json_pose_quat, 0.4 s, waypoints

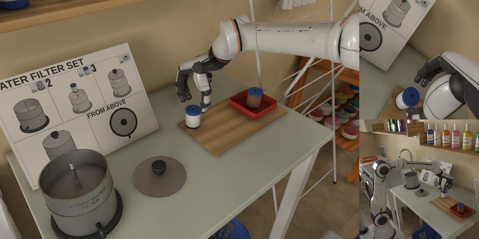R 674 -54 104, -1 -1 -100, 100 -6 -1, 65, tips 21 23 177, 33 109 178, 9 110 178, -14 57 94, -31 55 85. Camera 119 478 630, 60 -51 -62, -65 -76 -1
{"arm": {"position": [0.674, -0.054, 0.104], "rotation": [0.000, 0.729, 0.685, -0.004], "gripper": 0.065, "thumb": [0.021, 0.023, 0.177], "index": [0.033, 0.109, 0.178], "middle": [0.009, 0.110, 0.178], "ring": [-0.014, 0.057, 0.094], "little": [-0.031, 0.055, 0.085]}}

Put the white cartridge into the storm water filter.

{"arm": {"position": [0.675, -0.054, 0.071], "gripper": 0.052, "thumb": [0.022, 0.029, 0.176], "index": [0.033, 0.105, 0.178], "middle": [0.009, 0.106, 0.177], "ring": [-0.014, 0.057, 0.092], "little": [-0.030, 0.056, 0.083]}}
